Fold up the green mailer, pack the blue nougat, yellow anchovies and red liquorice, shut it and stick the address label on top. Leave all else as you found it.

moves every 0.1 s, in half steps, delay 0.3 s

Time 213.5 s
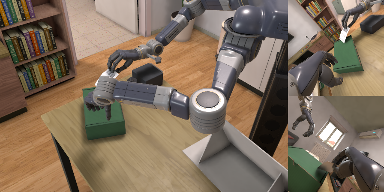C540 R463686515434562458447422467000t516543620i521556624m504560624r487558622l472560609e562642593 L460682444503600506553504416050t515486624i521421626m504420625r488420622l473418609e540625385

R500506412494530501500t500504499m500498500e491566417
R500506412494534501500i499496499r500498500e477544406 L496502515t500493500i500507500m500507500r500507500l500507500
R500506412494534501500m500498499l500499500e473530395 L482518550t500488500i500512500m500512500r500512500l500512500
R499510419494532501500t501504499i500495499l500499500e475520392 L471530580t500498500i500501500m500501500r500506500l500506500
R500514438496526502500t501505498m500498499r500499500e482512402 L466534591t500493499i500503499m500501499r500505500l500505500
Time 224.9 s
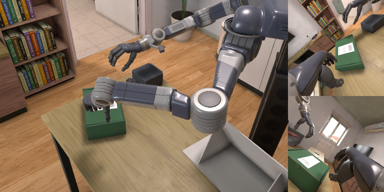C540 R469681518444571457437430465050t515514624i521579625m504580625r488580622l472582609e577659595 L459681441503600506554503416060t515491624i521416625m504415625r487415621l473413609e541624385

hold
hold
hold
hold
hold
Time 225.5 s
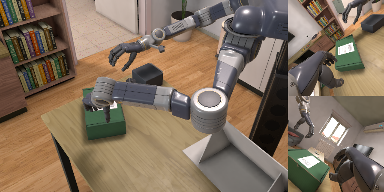C540 R469681518444571457437430465050t515514624i521579625m504580625r488580622l472582609e576659595 L459681441503600506554503416060t515491624i521416625m504415625r487415621l473413609e541624385

done
